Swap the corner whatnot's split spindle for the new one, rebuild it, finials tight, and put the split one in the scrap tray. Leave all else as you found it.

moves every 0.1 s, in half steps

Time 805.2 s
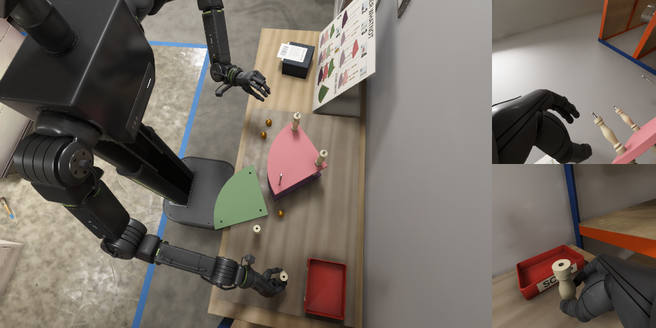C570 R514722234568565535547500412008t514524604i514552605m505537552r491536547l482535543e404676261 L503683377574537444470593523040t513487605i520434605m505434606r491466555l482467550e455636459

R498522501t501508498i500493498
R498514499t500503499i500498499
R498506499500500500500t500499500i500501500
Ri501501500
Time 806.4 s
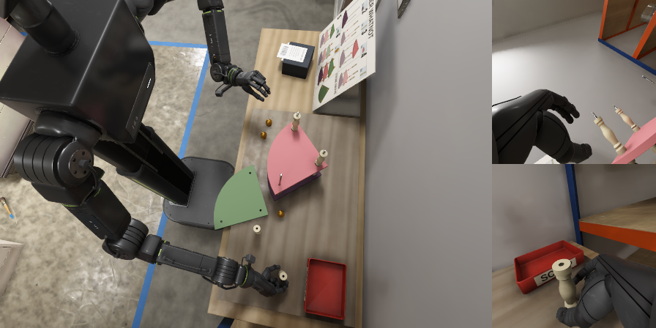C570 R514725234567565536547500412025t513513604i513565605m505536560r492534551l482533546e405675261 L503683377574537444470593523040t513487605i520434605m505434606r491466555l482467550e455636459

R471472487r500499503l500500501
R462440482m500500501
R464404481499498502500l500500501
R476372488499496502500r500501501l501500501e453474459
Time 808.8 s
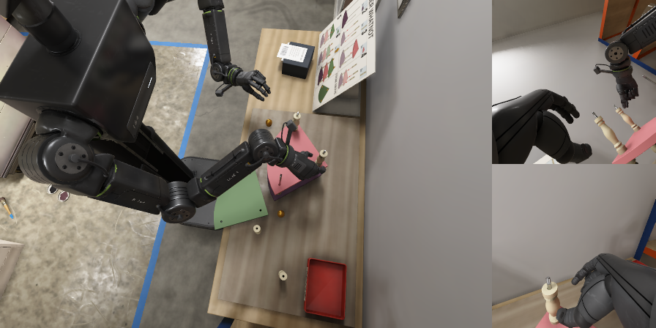C570 R541682317551576539561499421026t513513604i513565605m505536562r492534556l482533550e439674285 L503684378574537444470593522040t513487605i520434605m505434606r491466555l482467550e455636459

R499522502
hold
hold
hold
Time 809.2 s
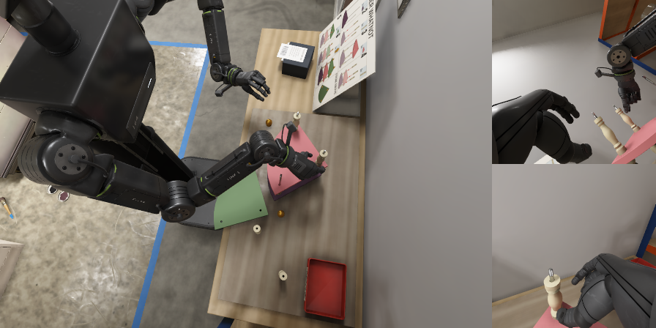C570 R541685317551576540562500421026t513513604i513565605m505536562r492534556l482533550e439674286 L503684377574537444470593522040t513487605i520434605m505434606r491466555l482467550e455636459

hold
hold
R497498497
R496498495
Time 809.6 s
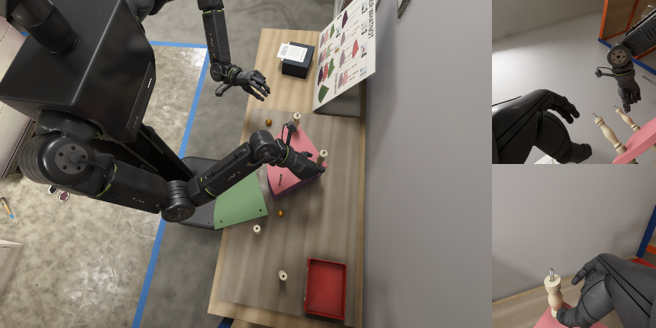C570 R541685317551576540562500421026t513513604i513565605m505536562r492534556l482533550e439674286 L503684378574537444470593522040t513487605i520434605m505434606r491466555l482467550e455636459

hold
hold
hold
R505512505t500503500i500498500
R513526511499500502500i500497500
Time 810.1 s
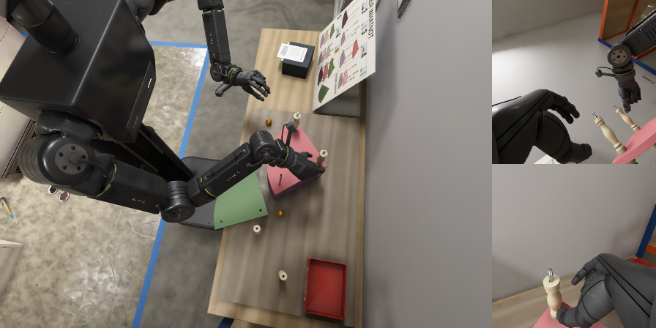C570 R541685317551576540562500421025t513513604i513565605m505536562r492534556l482533550e439674286 L503684378574537444470593522040t513487605i520434605m505434606r491466555l482467550e455636459

R519534515t501508500i501493500m500500499r500500498l501500499
R519534517t500504500i500497500m500500501r500500499l501500500
R516530514t500504500i500497500r500501500e516490506
R513524511t499503500i499497500m500500501r500500501e516490498
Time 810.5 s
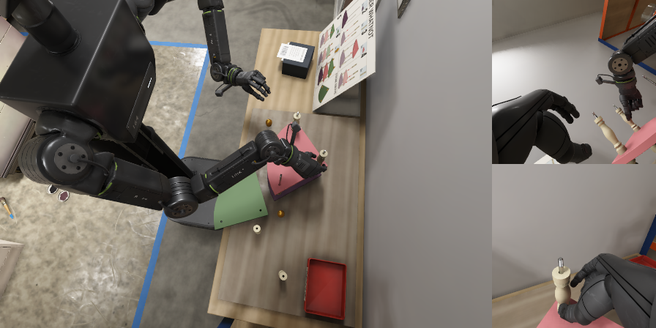C570 R545691320550577539562500421017t513519604i513560605m505536562r492534555l482533550e441673288 L503684378574537444470593522040t513487605i520434605m505434606r491466555l482467550e455636459

R508514506t500503500
R502508501t500503500
Rt500503500i500498500
Rt500507499i501494499m500500498r500500498l500500498
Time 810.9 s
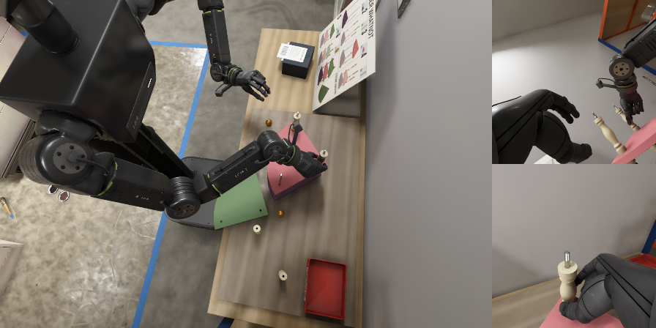C570 R546693321550577539562500421013t513522604i512557605m506536563r492534556l482533550e442672288 L503684377574537444470593522040t513487605i520434605m505434606r491466555l482467550e455636459

Rt500503500i500497500m500501500r500500499l500499500
Rt500499500i500497501r500500501
Rt500499500i500502501r500500501l500500501
Rt500505499i500498499m499500500
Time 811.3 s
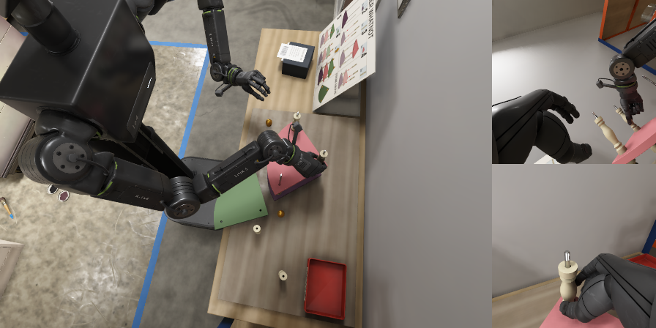C570 R546693321550577539562500421011t513522604i513555606m506537562r492534556l482532550e442672288 L503684378574537444470593522040t513487605i520434605m505434606r491466555l482467550e455636459

R498498499t500510498i501493498m500500497r500500498l500500498
Rt501513497i502491497l501500498
Rr500500497
Rt501512497i501491497m500500497l501500498
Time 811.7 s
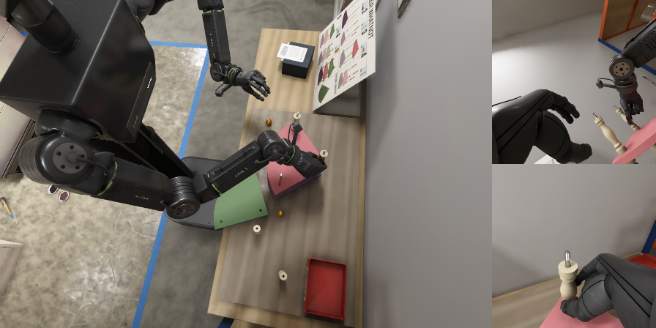C570 R546693321550577539562500421008t513524604i514553605m506537560r492534554l483533548e442672288 L503684378574537444470593522040t513487605i520434605m505434606r491466555l482467550e455636459

Rr500500498
Rm500500497r500500498l500500498
Rm500500497r500500498l500500498
hold
Rm500500498r500500498l500500498
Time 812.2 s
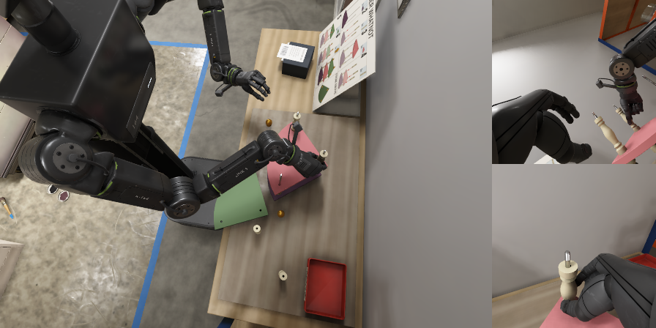C570 R546693321550577539562500421008t513524604i513553604m506537555r492533550l482533545e442672288 L503684378574537444470593522040t513487605i520434605m505434606r491466555l482467550e455636459

Rm500500498r500500498
Re508492483
Re523480456
R498498499m500501499r500501499l500501499e535466434
Re545456425
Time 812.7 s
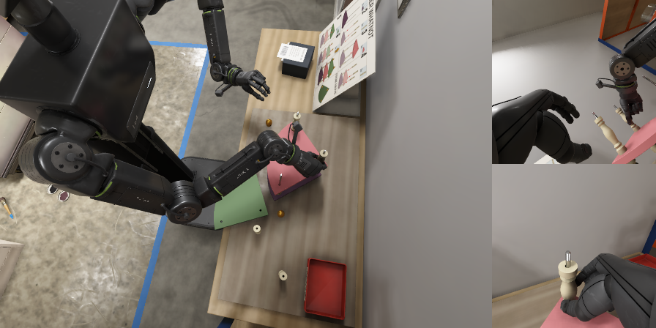C570 R546693321550577539562500421008t513525604i513553604m506537554r492533549l482533544e445670283 L503684378574537444470593522040t513487605i520434605m505434606r491466555l482467550e455636459

Re550448426
R497498497e549442432
R497484497r499501499l500501499e540450449
R497466497e528462465
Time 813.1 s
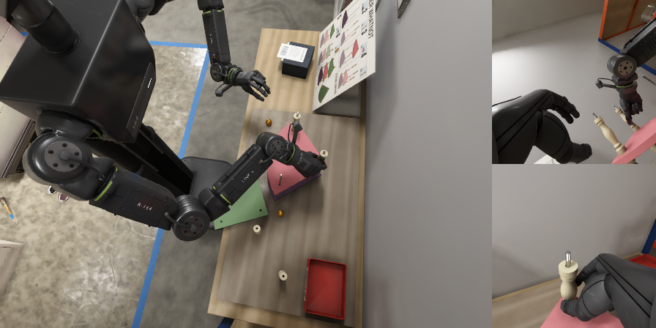C570 R546692321551577539561499421008t513525604i513553604m506538553r492534548l482534543e452662272 L503683377574537444470593522040t513487605i520434605m505434606r491466555l482467550e455636459

R497440497e521472478
R497418497e520474484
R499404496e524466483
R499396498r500501499e531460483
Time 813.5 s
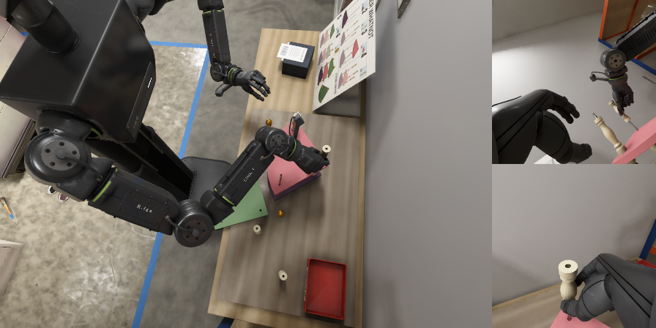C570 R546681321550577539562500421009t513525604i513553604m506538553r491535547l482535543e456657269 L503684378574537444470593522040t513487605i520434605m505434606r491466555l482467550e455636459

R499396502502498499500e546432471
R499400502e564380447
R498410499e566352440
R497424490500500500500e556354449
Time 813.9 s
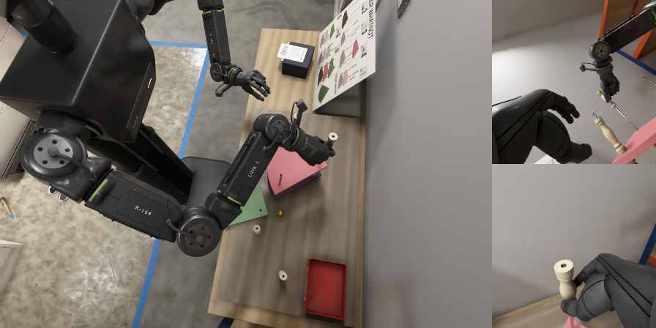C570 R546666322551576540562500422008t512525604i513553604m506538553r491536547l482535542e464642262 L503684377574537444470593522040t513487605i520434605m505434606r491466555l482467550e455636459

R491452459499504502500e524388445
R482484422499506502500e487434431
R474518385501508502500e456474417
R469546361500510500500e433502411
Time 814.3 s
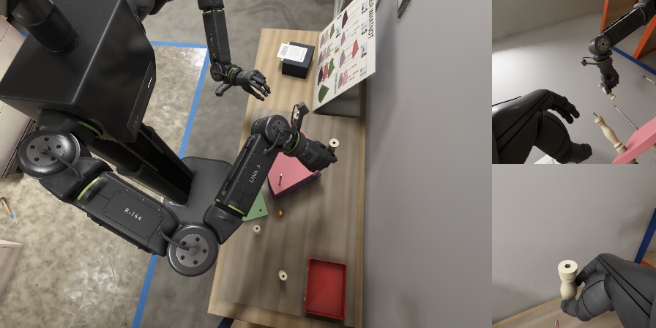C570 R545661312551577538560500420008t512525604i513553604m506538553r491536547l482535542e465629252 L503684378574537444470593522040t513487605i520434605m505434606r491466555l482467550e455636459

R469582367500510500500e429522424
R472614385500512500500e432544449
R475644410501512502500
R476662424501512502500
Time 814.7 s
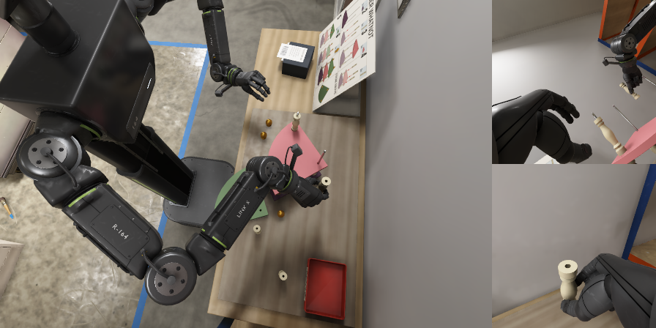C570 R541674294553577536556500417008t512525604i513553604m506538553r491536547l482535542e454634242 L503683377574537444470593523040t513487605i520434605m505434606r491466555l482467550e455636459

R477670434500512500500
R478672436500512500500e468568517
R479660441500512500500e476560525
R481642447498510501500e485552529
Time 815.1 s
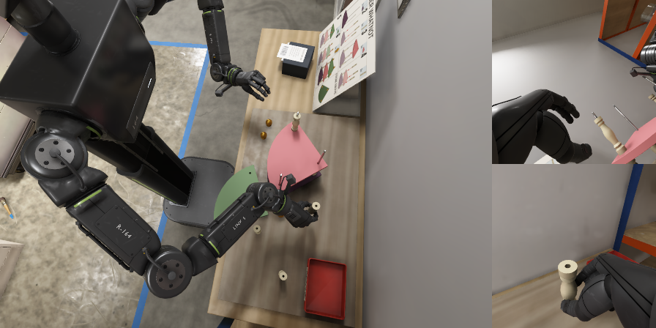C570 R538704282555577532550501413008t512525604i513553604m506538553r491536547l482535542e447645243 L503684377574537444470593523040t513487605i520434605m505434606r491466555l482467550e455636459

R485610461e489542528
R488578472500506500500e494532523
R491544484
R496520493
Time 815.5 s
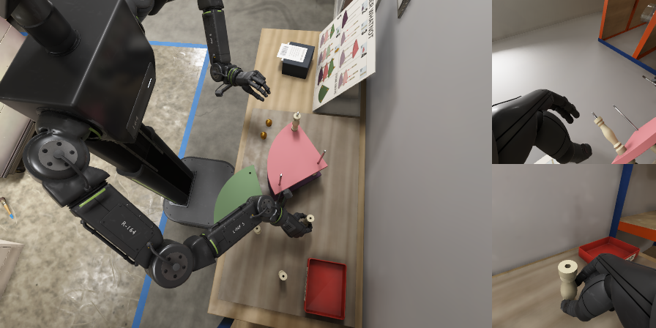C570 R536719276556577530546501411008t512525604i513553604m506538553r491536547l482535542e446651247 L503684377574537444470593523040t513487605i520434605m505434606r491466555l482467550e455636459

hold
hold
R498500499
hold
R498504501t502512497
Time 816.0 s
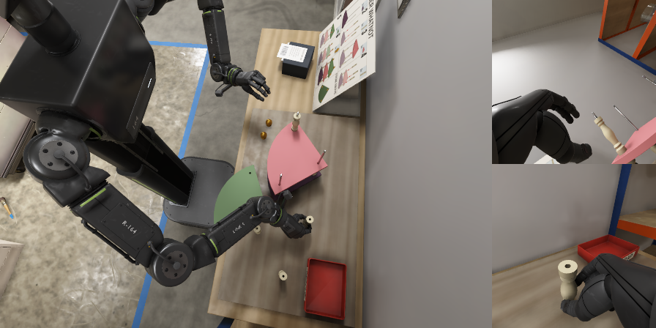C570 R536720276556577530546501411008t512525604i513553604m506538553r491536547l482535542e446651247 L503684377574537444470593522040t513487605i520434605m505434606r491466555l482467550e455636459

R498514501
R497524503500502500500
R497524503
R499518502t501507498i501494498
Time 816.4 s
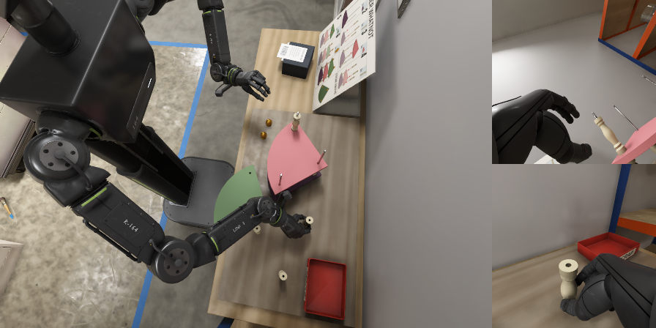C570 R536723276556577530546501411008t513525604i513553605m506538553r491536547l482535542e446653249 L503683377574537444470593522040t513487605i520434605m505434606r491466555l482467550e455636459

R498512501t500501500i500499500
Rt500499500i500501500
Rt500498500i500501500
Rt500498500i500502500
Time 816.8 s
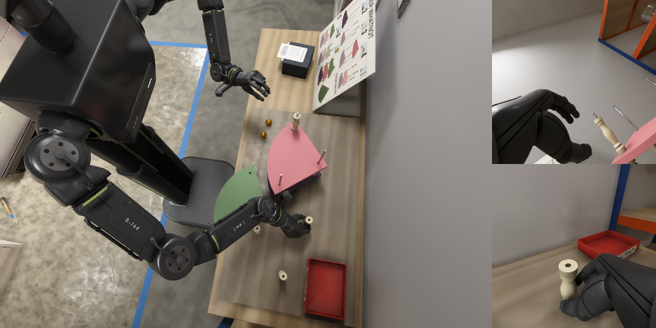C570 R536725276556577529545501411011t513523605i513555605m506538553r491536547l482535542e446654250 L503683377574537444470593522040t513487605i520434605m505434606r491466555l482467550e455636459

Rt500498500i500502500
Rt500492500i500508500m500499503r500500501l500499502
Rt500490500i500509501m500499506r500499505l500499504
Rm500498506r500499504l500499503
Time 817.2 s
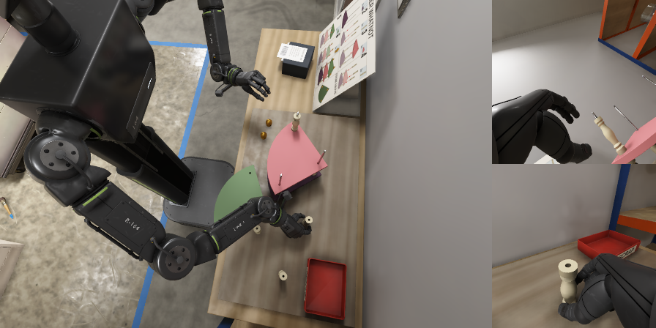C570 R536725276556577529545501411017t513519605i513560605m506538554r491536547l482534543e446654250 L503684377574537444470593522040t513487605i520434605m505434606r491466555l482467550e455636459

Rm500499506r500499506l501499505
Rr500499504
R498498501i500501500m500500503r500499504l501499503
Rr500500502
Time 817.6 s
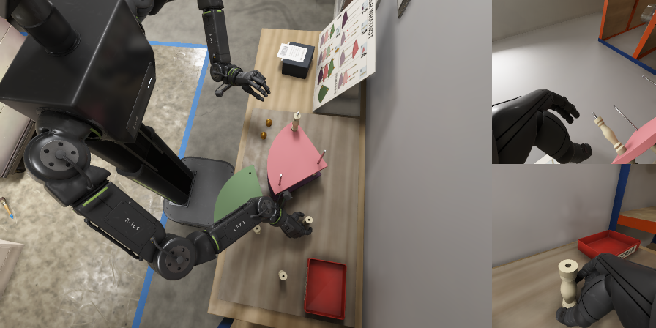C570 R536725276556577529545501411026t513513605i513565606m506536562r492534555l482533549e446654250 L503684377574537444470593522040t513487605i520434605m505434606r491466555l482467550e455636459

Rl500500501
Rr500500501
R498500501
hold
R498498499
R486482494
R471460487501500498500
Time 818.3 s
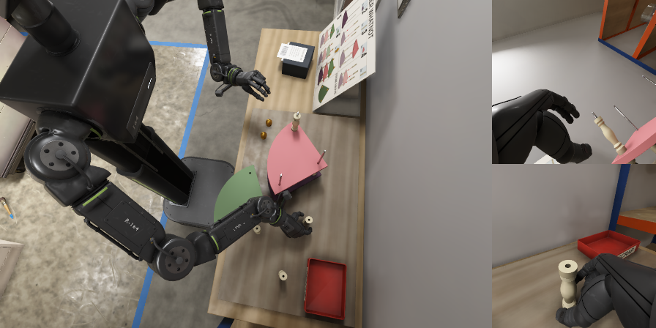C570 R536725277556577529545501411026t513513605i513566606m506536562r492534556l482533550e446654250 L503684377574537444470593522040t513487605i520434605m505434606r491466555l482467550e455636459

R460426484501496498500
R455396488503492497500
R454366492503486497500
R456346500503482495500e456422419
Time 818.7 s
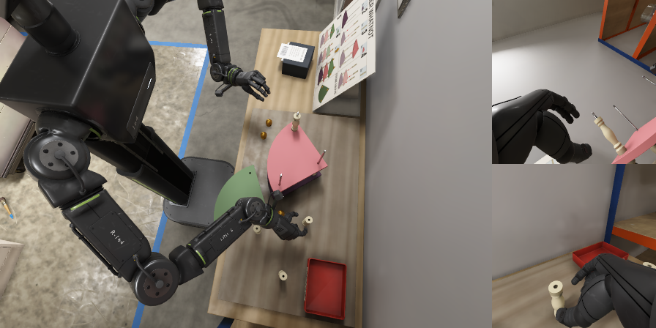C570 R529708274556576533549501413026t513513605i513566606m506536562r492534556l482533550e439648239 L503683377574537444470593522040t513487605i520434605m505434606r491466555l482467550e455636459

R458336506503478495500e460416426
R461336515505478495500e463416436
R461350530505478495500e472428452
R464366548505478495500
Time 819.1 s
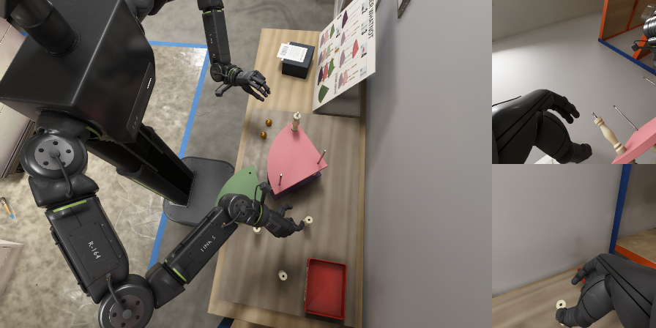C570 R523682277554574540559501419026t513513605i513566606m506536562r492534556l482533550e433635228 L503683377574537444470593522040t513487605i520434605m505434606r491466555l482467550e455636459

R468388569505478495500
R471410589505476496500
R476434613505476496500
R480456635505476496500e558518538
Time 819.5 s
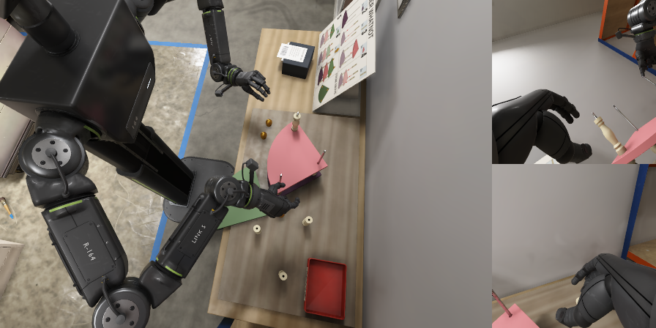C570 R518669292550572549568502427026t513513605i513566606m506536562r492534556l482533550e435631227 L503683377574537444470593523040t513487605i520434605m505434606r491466555l482467550e455636459

R483474652505478495500e576532557
R484488664505478495500e588540575
R484496673505478495500e590548591
R485498675505478495500e588548604
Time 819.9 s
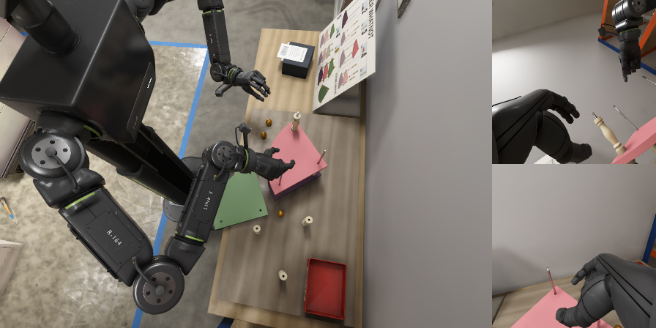C570 R516666318546569556577501436026t513513605i513566606m506536562r492534556l482533550e447637237 L503684377574537444470593522040t513487605i520434605m505434606r491466555l482467550e455636459

R488504670505478495500e578546609
R493510658505478495500e566540608
R511536626505478495500e543536588
R529562587505478496500e522532562
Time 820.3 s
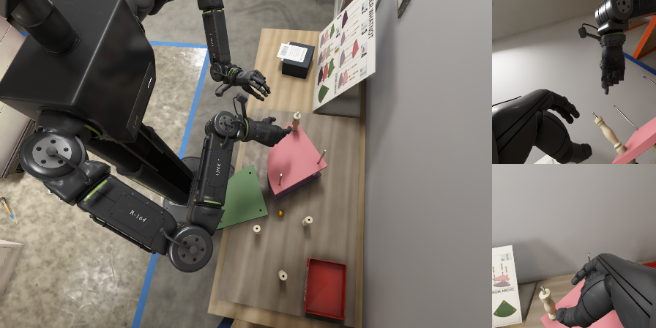C570 R516669343541567563584500445026t513513605i513566606m506536562r492534556l482533550e459643254 L503684378574537444470593522040t513487605i520434605m505434606r491466555l482467550e455636459

R546584545503480497500e503526534
R553592512503482497500e494522516
R546580493e491516507
R536562488501492498500
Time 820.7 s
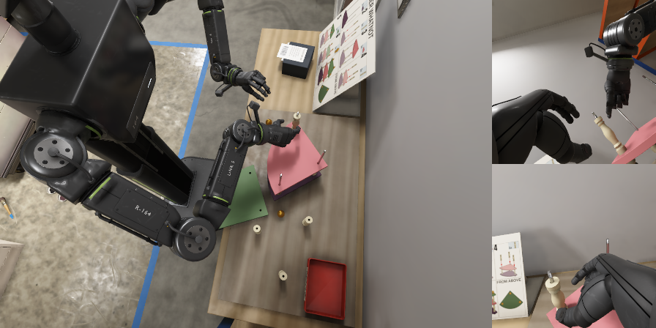C570 R523682347536565567588500453026t513513605i513566606m506536562r492534556l482533550e459647259 L503684377574537444470593522040t513487605i520434605m505434606r491466555l482467550e455636459

R520538490501494498500
hold
hold
hold
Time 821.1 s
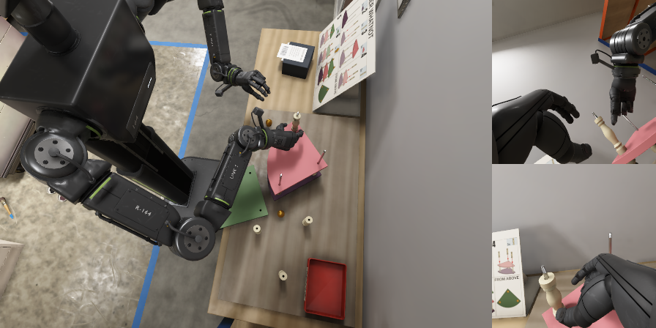C570 R526686347535564568589500455026t513513605i513566606m506536562r492534556l482533550e458649259 L503684378574537444470593522040t513487605i520434605m505434606r491466555l482467550e455636459

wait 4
R499498496
hold
hold
hold
R503510510t499502500i500497500
R508520521
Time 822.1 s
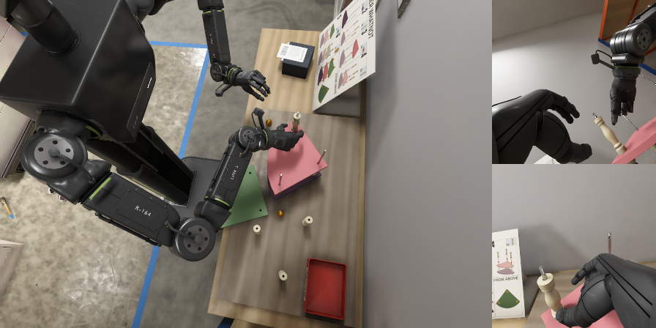C570 R526687346535564568589500455026t513513605i513565606m506536562r492534556l482533550e458649259 L503684378574537444470593522040t513487605i520434605m505434606r491466555l482467550e455636459

R510528528t500508499i501492499m500500499r500500499l500500499
R513528530500502500500t500505500i500495500m499500500r500501500l500500501
R511524526t500505500i500494500r500500501
R508520521t500503500r500500501l500500501
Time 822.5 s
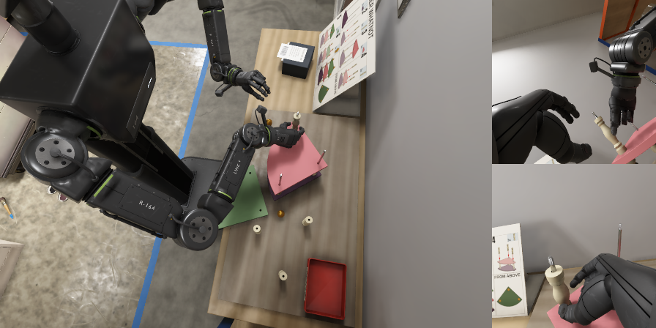C570 R528691351535564568589500455016t513519604i513559606m505536562r492534555l482533550e459651265 L503684378574537444470593522040t513487605i520434605m505434606r491466555l482467550e455636459

R503512512t500501500i500499500
Rt500505499i500494499r500500499l501500499
Rt500501500i500499500
Rt500502500i500496499
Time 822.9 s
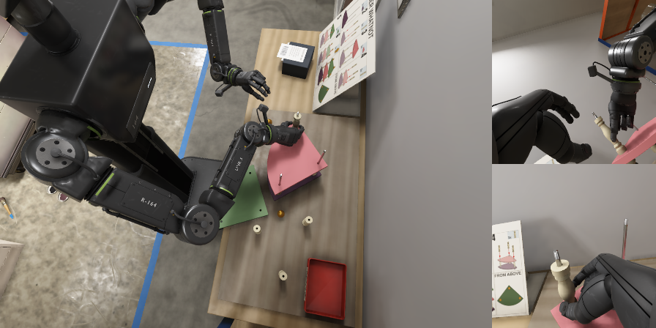C570 R529693353535564568589500454011t513522604i513555605m505536562r492534555l482533550e459653268 L503684378574537444470593522040t513487605i520434605m505434606r491466555l482467550e455636459

Rt501506499i501493498m501501499r500500498l500500499
Rt501511497i502488496m501500497r500500497l500500498
Rt501511497i501489497
Rm500500497r500500498l501500498
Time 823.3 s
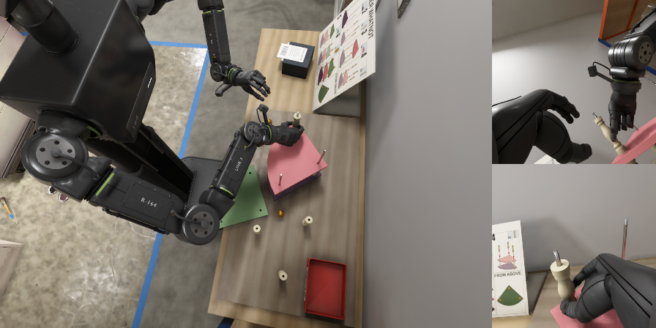C570 R529693353535565568589500454008t513524604i514552605m506536560r492534553l482533548e459653268 L503684378574537444470593522040t513487605i520434605m505434606r491466555l482467550e455636459

Rm500500497r500500498l501500498
Rr500500498
Rm500500497r500500498l500500498
hold
Rm500500497r500500498l500500498
hold
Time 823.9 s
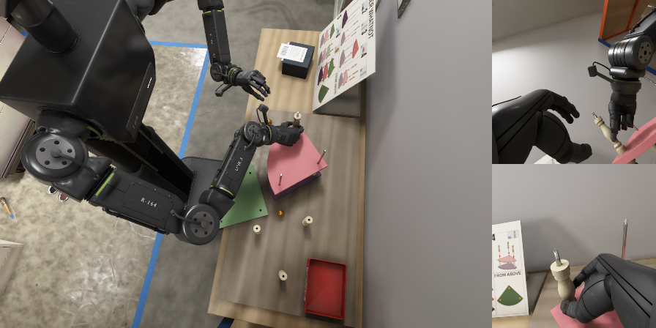C570 R529693353535565568589500454008t513524604i513552605m506537555r492534550l482533545e459653268 L503684378574537444470593522040t513487605i520434605m505434606r491466555l482467550e455636459

R498490499 L498500492511498495500t500497500i500501500m500502500
R498474499m500501499r500501498l500501499e511484495 L498504484530496487500t500493499i500504499m500504499r500500499l500500499
R499450498e518472489 L496510472558492475500t500498500i500501500m500501500r500500501l501500500
R499426498e523462485 L495518460587488463500t500494499i500504500m500503499r500500499l500500499
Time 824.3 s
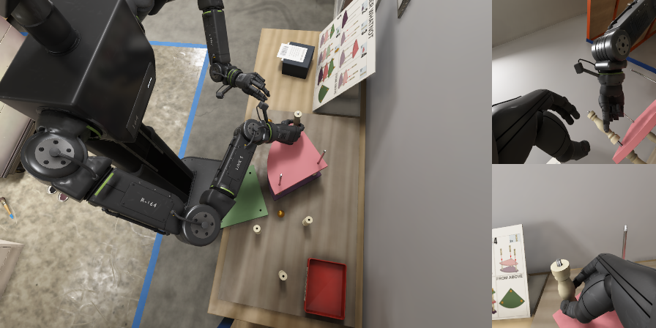C570 R529689353535565568589500454009t513524604i513552605m506537553r492534548l482534544e460651267 L503685375578541453476589539034t513483604i520436605m505437605r491467555l482467550e455636459

R498408499e522458483 L494524450607486453500t500502500i500500501m501500500r500500501l501500500
R498398499e524454483 L494528443620488447500
R498396499r499501499l500501499e525452485 L494530443625494444500i500499500
R498398499e523452487 L494532443627500441500m500499500
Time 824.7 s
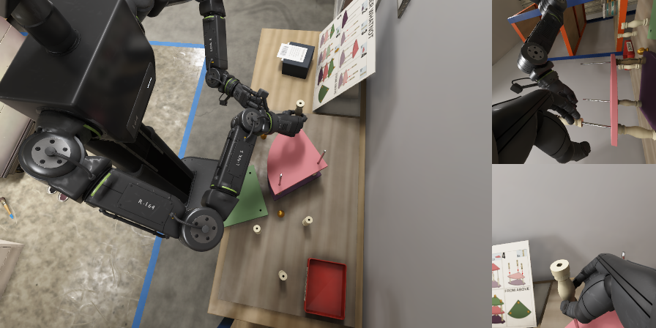C570 R529673353535564568589500454009t513523604i513552605m506537553r492535547l482534543e464644264 L503690368592536486493552585035t513484604i520437606m506437605r492467555l483467550e458639456

R498404499e522454490 L495532445627506441500
R498416499 L496532447627512441500
R494438479 L496532449627518443500e546522448
R490466441500504500500 L497532453625524444500e551514444
